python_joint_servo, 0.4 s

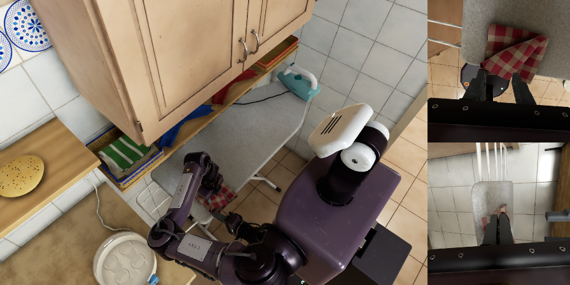R joints -8 1 -65 64 58 8 -68, 390 38 904, 96 11 -26, 25 3 97, 2. L joints 60 18 -82 84 -80 -27 -22, 434 10 993, 1 -7 -100, 11 -99 7, 44. Torso joints 944. Base. Camera 41 399 2140, 40 -42 -81, -74 -68 -2
right.servo_j([-0.145, 0.019, -1.131, 1.119, 1.017, 0.132, -1.189])
right.gripper.move(0.002)
left.servo_j([1.047, 0.306, -1.436, 1.467, -1.398, -0.469, -0.391])
left.gripper.move(0.044)
torso.move(0.944)
base.move(0.000, 0.000, 0.000)

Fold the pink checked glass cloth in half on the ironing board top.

right.servo_j([-0.144, 0.018, -1.130, 1.115, 1.016, 0.133, -1.188])
right.gripper.move(0.000)
left.servo_j([1.131, 0.132, -1.682, 1.319, -1.277, -0.378, -0.424])
torso.move(0.945)
